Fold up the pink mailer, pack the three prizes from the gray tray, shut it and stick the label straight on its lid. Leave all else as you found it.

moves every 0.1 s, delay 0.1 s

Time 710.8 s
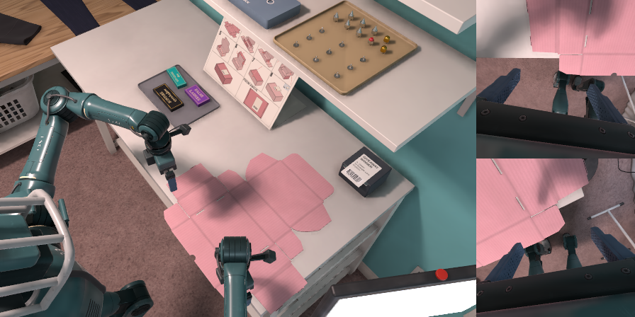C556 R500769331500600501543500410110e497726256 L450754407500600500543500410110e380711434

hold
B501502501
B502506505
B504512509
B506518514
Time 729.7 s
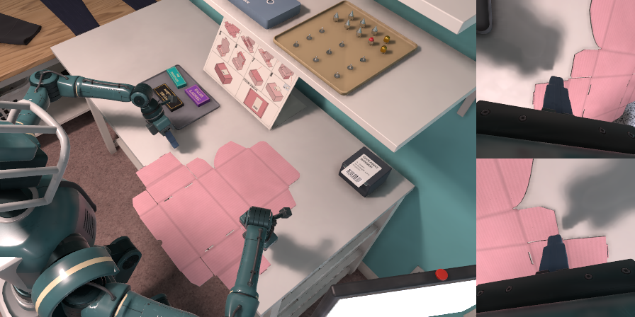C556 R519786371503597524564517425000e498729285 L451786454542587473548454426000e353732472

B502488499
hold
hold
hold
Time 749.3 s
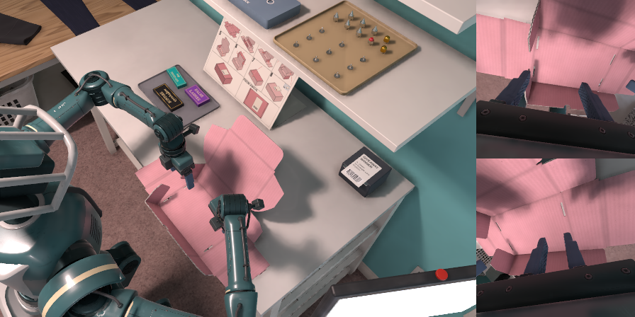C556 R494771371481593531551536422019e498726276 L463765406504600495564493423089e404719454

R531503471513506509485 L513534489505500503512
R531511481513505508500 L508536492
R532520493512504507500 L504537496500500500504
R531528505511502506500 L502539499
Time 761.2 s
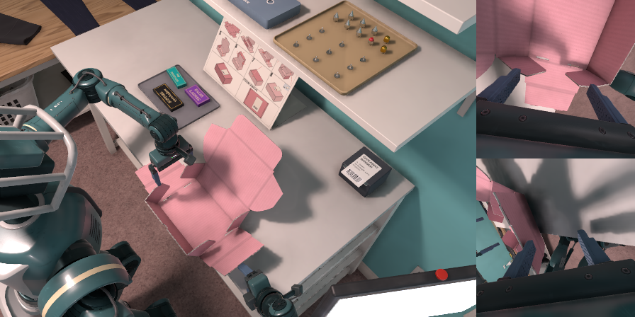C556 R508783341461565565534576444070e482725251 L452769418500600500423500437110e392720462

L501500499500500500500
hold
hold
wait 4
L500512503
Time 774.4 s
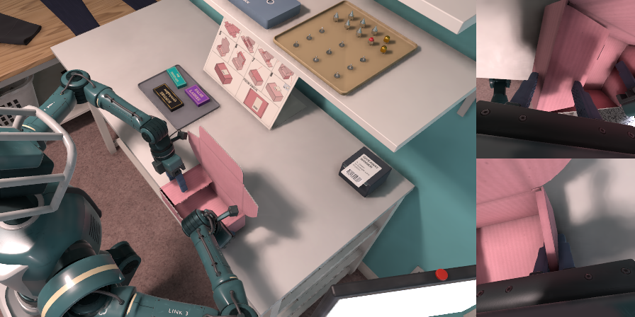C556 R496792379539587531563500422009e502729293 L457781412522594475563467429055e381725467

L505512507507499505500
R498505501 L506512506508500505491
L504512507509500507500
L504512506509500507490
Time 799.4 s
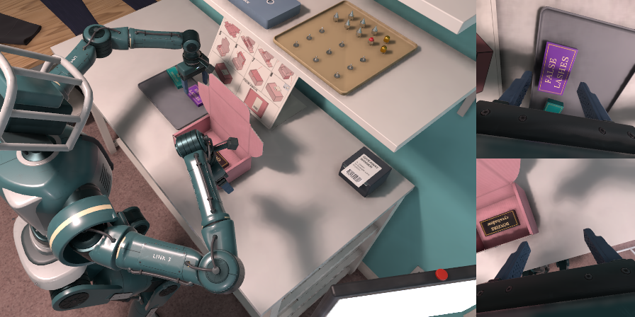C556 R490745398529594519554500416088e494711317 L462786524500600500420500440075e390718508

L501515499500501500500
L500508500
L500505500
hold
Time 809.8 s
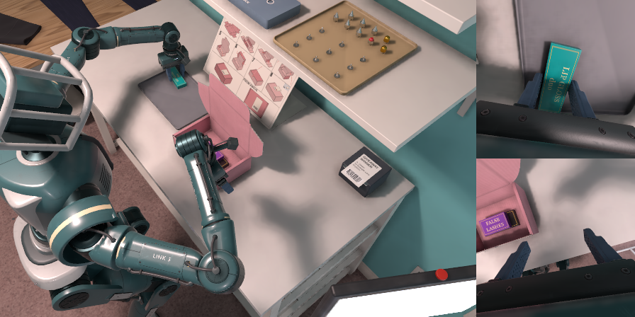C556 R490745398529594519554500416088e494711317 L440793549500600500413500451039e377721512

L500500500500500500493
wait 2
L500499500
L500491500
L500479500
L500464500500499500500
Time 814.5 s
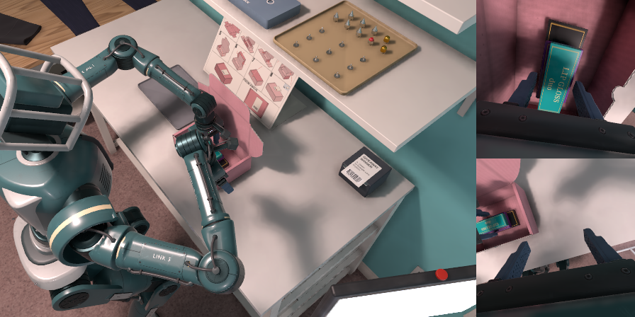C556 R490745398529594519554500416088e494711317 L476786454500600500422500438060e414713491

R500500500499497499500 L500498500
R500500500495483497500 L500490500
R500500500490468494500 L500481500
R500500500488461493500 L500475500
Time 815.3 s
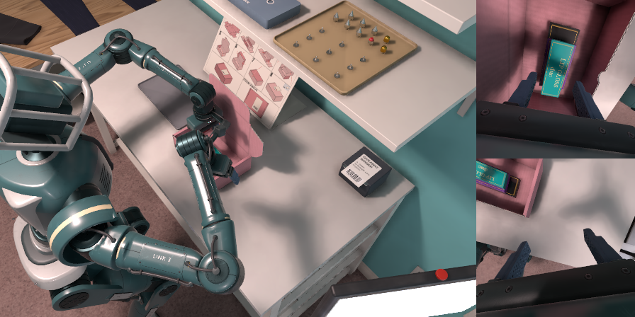C556 R490745398529594519595475482088e494711317 L476771454500600500422500438060e411704492

R523492518502479505482 L480469524493500495500
R527491522505483507500 L476468529492500494500
R528490522505484508487e503502508 L475468529492500494497
R528490522505484508500e504501514 L477469531492500494500
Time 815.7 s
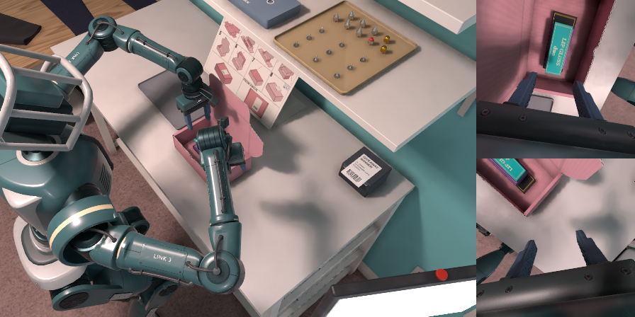C556 R500742406514595528597481514061e495712319 L468757464508599490422500438060e393701504

R527490522506484508487e504500516 L480470534491500494500
R526491522506484508500e505502522 L484472537491500494500
R526492522505484507494 L487473540491500493493
R524498524505484507500 L492477541491500493500
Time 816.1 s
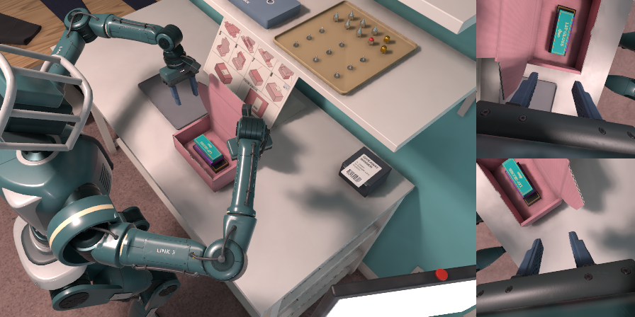C556 R512737416494593537593492536040e497713329 L459744479518596477422500438053e375703511

R521502527505484508500 L501482540490500493493
R518507529505484508500 L521495531490500493500
R515510528505485507500 L536508519491500493495
R509508517503491504500 L527510508e518506497
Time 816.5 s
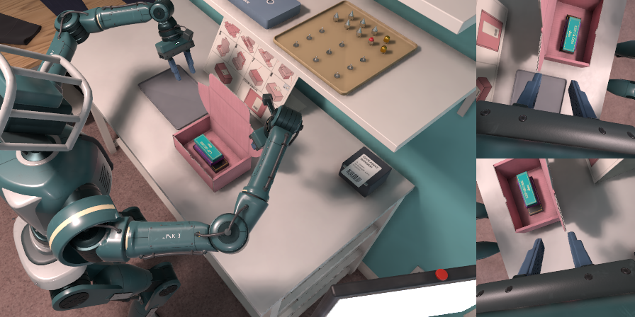C556 R520739428473588539582499558040e498715348 L464739495529588463421500438041e376707511

R503503505 L510504502499499499500e506498498
hold
hold
L500501500500500500500
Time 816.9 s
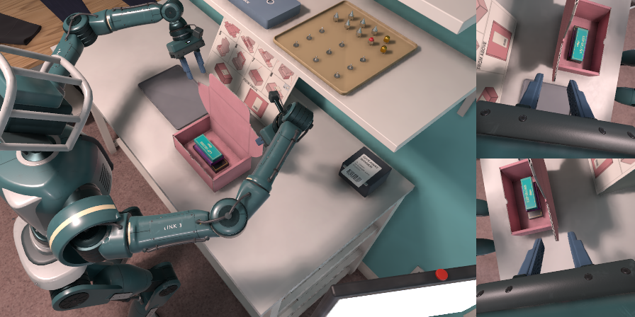C556 R521740430469587539578500562040e497715350 L468740496531587461422500438040e377707511

hold
R496508503500501500490 L503507496500500500490
R490522507500503500500 L510521490500499500500
R489528509500503500483 L512527487500499500481
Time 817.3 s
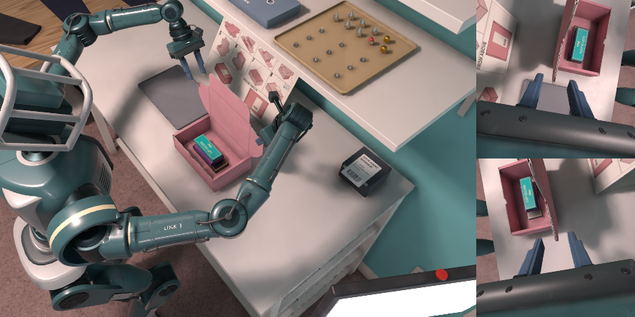C556 R520743432469587540579500561031e497718349 L469743495531587461422500437032e379708511

R492522508e500509496 L509521490
R495512506 L505512494
R498504503
hold
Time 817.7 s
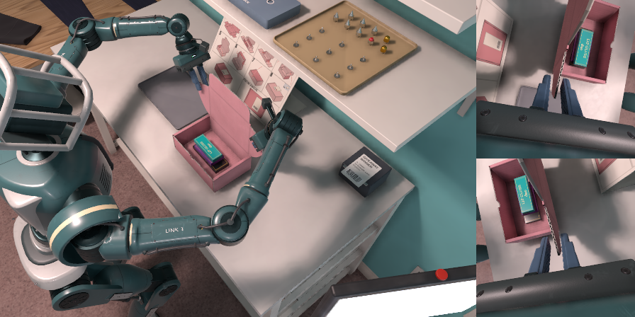C556 R517751435470587540580500559019e498721348 L473751491531587461422500437018e380711511

L500500500
R500500500500500500481 L500500500500500500482
hold
hold
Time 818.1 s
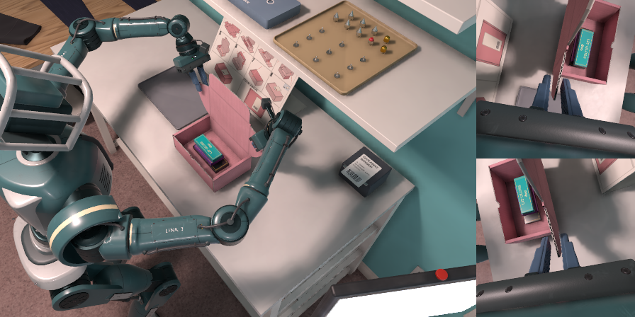C556 R517751435470587540581500559009e498721348 L473751491531587461422500437011e380711511

hold
hold
hold
R499500499500504500500 L499500499500496500500
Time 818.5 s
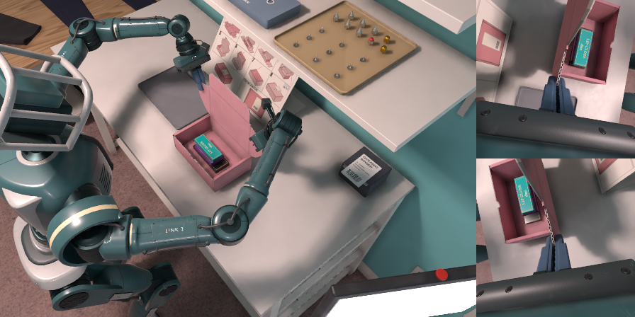C556 R517751435470587540580500559002e498721348 L473751491531587461422500437002e381711511

R497500498500511500500 L497500498500489499500
R495500497500516500500 L496500496500484499500
R494500497500518500500 L496500496500482500500
R494500498500518500500 L497500496500482500500e487493502
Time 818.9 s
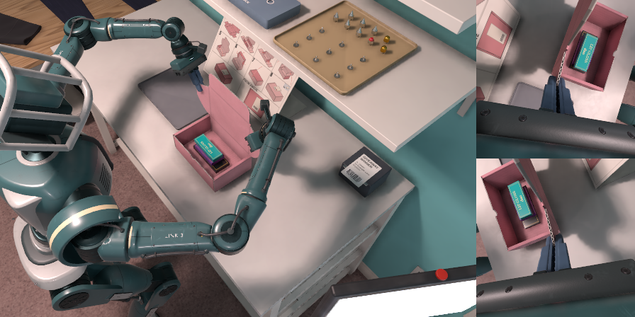C556 R515751434480587546591499541002e498722341 L471751489539587469437500422002e375710512

R494500498500518500500 L497500495500482500500e489491501
R494500499500517500500 L497500495500482500500
R495500499500517501500 L498500495500482500500
R495500499499518501500 L498500495500482500500
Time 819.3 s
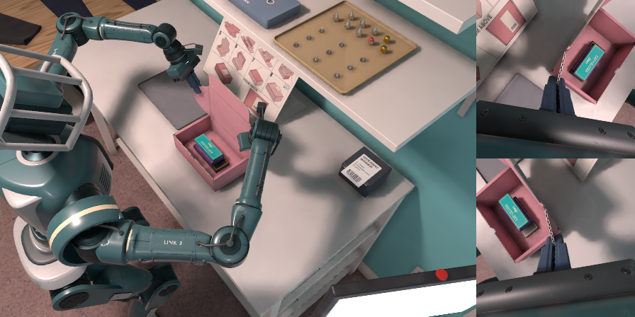C556 R513751433493586550599499515002e498721334 L470751487546586481461500408002e371707512

R494500500499518500500e500492493 L498499494500483500500
R494500500499518500500 L499499494500483500500
R494500500499517500500 L499499494500482500500
R494500501499517500500 L500500494500482500500
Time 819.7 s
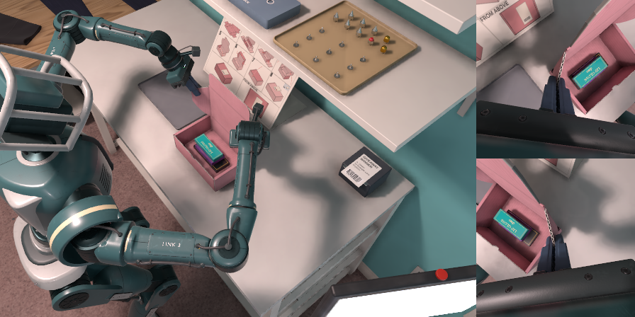C556 R510751433506586550599499488002e498719332 L469751485550586494487500401002e370705512

R495500501500518501500 L500500494500483500500e506489497
R495500501500518501500 L500500494500483500500
R494500502499517500500 L500500494500482500500
R494500502499517500500 L501500495500482500500
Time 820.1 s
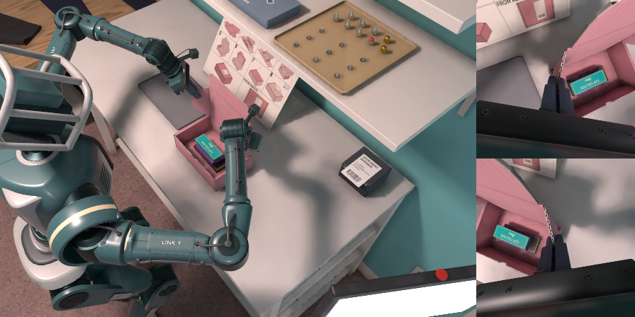C556 R508751433519586547593500462002e498717333 L469751482550586507514500401002e374701510

R495500502500518500500 L502499495500482500500
R495500503500518500500 L502499494500482500500
R496500503500517500500 L501500495500482500500
R496500504499517500500 L502500495500483500500
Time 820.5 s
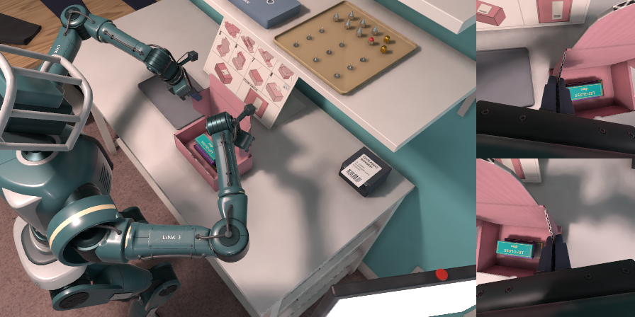C556 R505751435531586540579500439002e498716339 L470751480546586520540500408002e381698508

R496500504499518500500 L503500495500483500500e518490490
R496500504500518500500e499493518 L503500495500482500500
R496500504500517500500 L503499495501482500500
R497500504500517500500 L503499496500482500500
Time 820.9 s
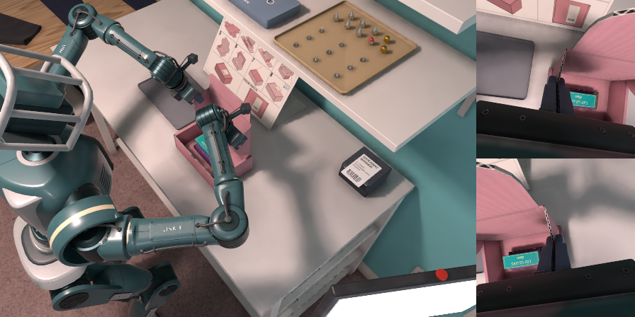C556 R504751437540586530560500420002e498713347 L471751477539587532563500422002e389694503

R497500505500518500500 L504500497500483500500
R499500502499510499500
R501500498500495499500 L498500501500505500500
R503500495500485500500 L496499503500515500500
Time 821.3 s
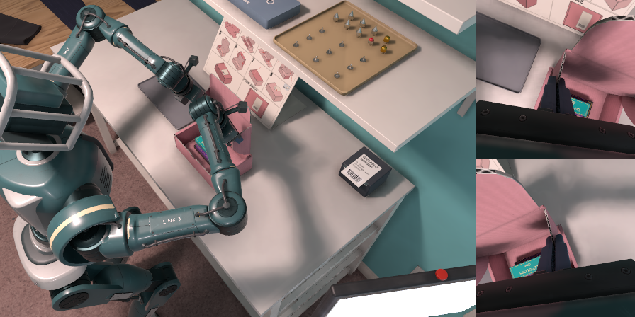C556 R503751438543586526551500414002e497713350 L472751477536587535571500429002e392694502

R504500494500482500500 L495499504500518500500
R504500495500482500500 L496500505501518500500
R504500495500482500500 L497500505501517500500
R504500495500482500500 L497500506500517500500
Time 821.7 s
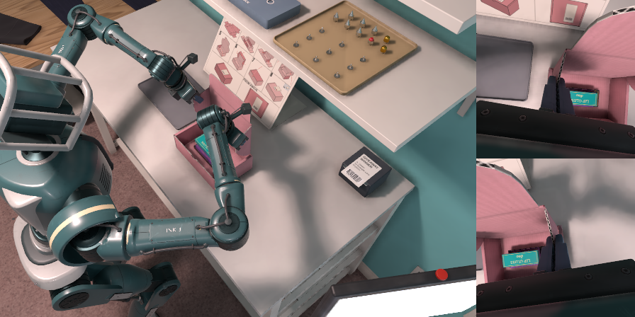C556 R505751435534586537573500432002e498715341 L471751479544587524548500412002e384697507

R504500496500482500500 L497500506500517500500e482504507
R505500497500482500500 L497500506500517500500
R505500497500483500500 L498499506501517500500
R506500497500483500510e499501489 L499499505501513500500
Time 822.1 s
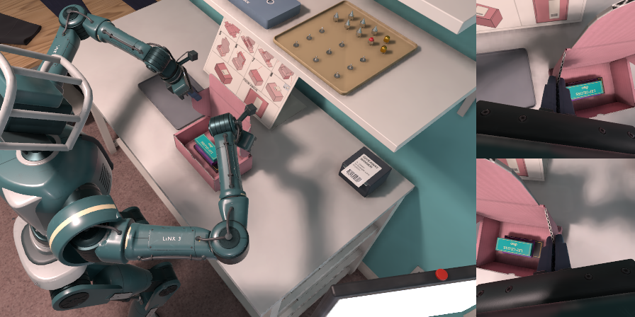C556 R507751434523586545589500455002e498717335 L470751481549587511523500403002e376699510

R506499497500483500500e499499490 L500500502500506500500
R504495492503484500510 L500500500
R502489486508485501500
R501486481511487502504
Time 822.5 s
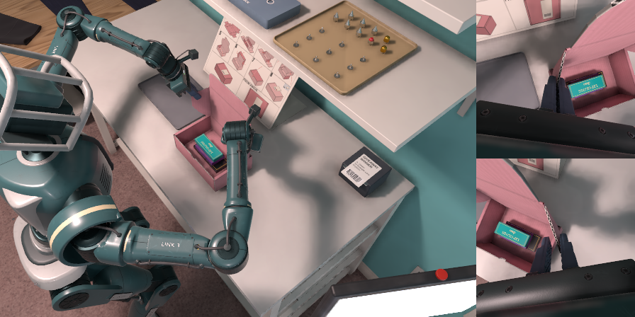C556 R509748430510584554598502478016e497718327 L469751482549587508517500402002e374701510

R501485479513488503500
R503487483513487503500
R505492489513487503500
R508497494513487502500
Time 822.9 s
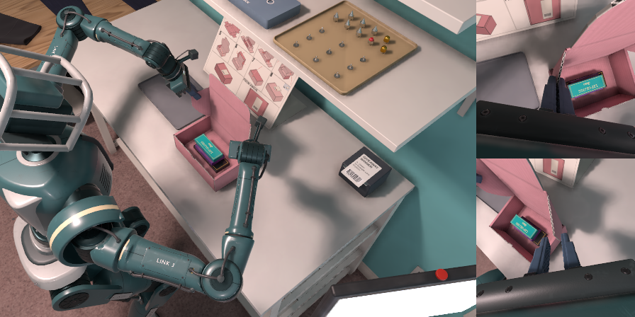C556 R510743423495572570600509499020e494723314 L469751482549587508518500402002e374700510

R511499497513487502500
R512500499513487503500
R511501501513487503500
R511503505513488502510
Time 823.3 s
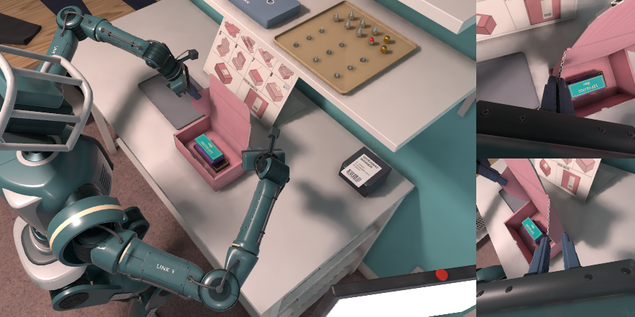C556 R515743422477556580597511520020e493730314 L469751482549587508518500402002e374701510

R512505509513488502500
R512507512513487502513
R512508514513487502500
R509508514513487502506
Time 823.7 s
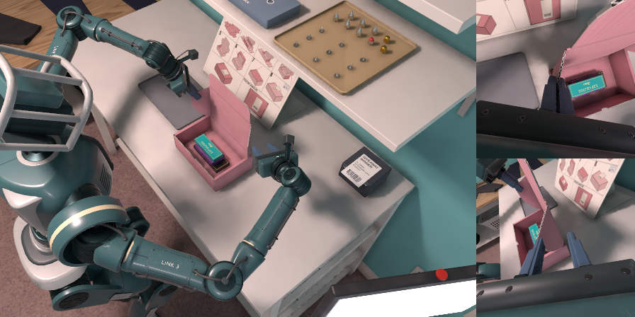C556 R520745427459538583591508541038e494738325 L469751482549587508518500402002e374700510

R505507514512488502500
R499505514512488502500
R493504513513488502500
R492503509510490502500
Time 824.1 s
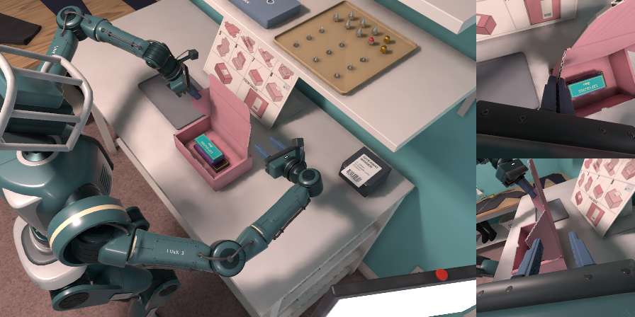C556 R520748433443521579581502558044e495743340 L469751482549587508518500402002e374700510

R496501504
hold
hold
R500500500
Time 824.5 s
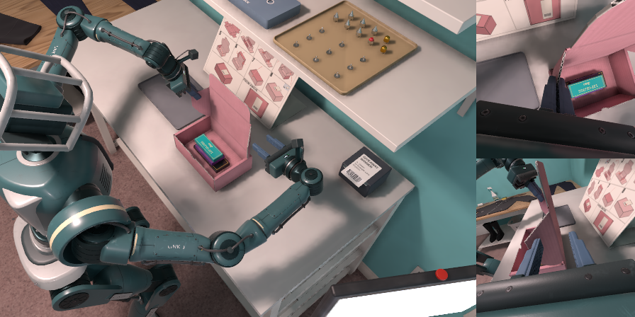C556 R519748434439517578579500562044e494743344 L469751482549587508518500402002e374700510

R496500505501500499503
R489500512502500498500
R485500516501499498509e499501501
R486500514
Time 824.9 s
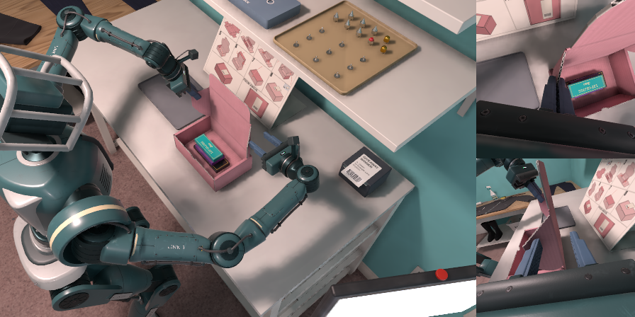C556 R515748438439517577578498562053e494744344 L469751482549587508518500402002e374700510

R486500511500500500503
R484501509
R483501508500500500489
R485500509
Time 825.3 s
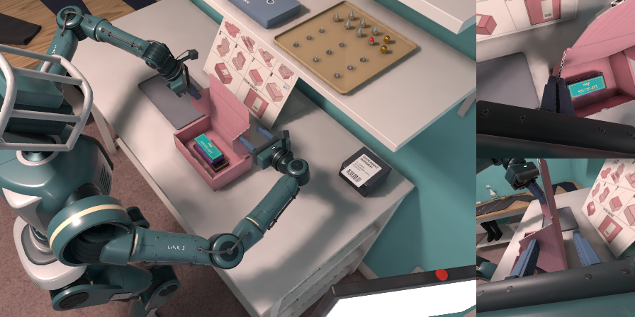C556 R509748442439517577578498562052e493746343 L469751482550586509518500402002e374700510

R487500510500500500480
R489500512
R494500511500500500478
R502500509
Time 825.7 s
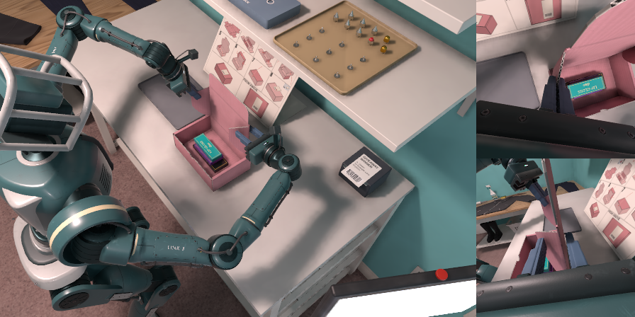C556 R504748446439517577578498562024e493747344 L469751482549587509518500402002e374700510

R506500506
hold
hold
hold
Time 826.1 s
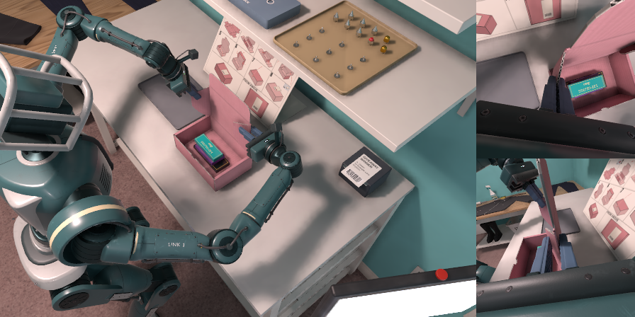C556 R506748448439517577578498562014e493746347 L469751482549587509518500402002e375700510

R501500500500501500493
R500500500500501500493
R500500500500500500495
hold
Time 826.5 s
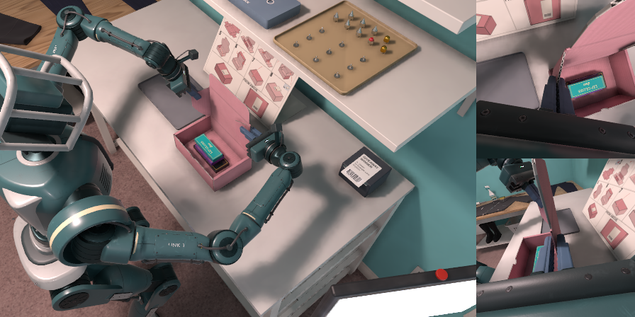C556 R506748448439517577578498562007e493747346 L470751482550586509518500402002e375700510

hold
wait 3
L498499502501508499510
L496497505502515498514
L488492506500516495500
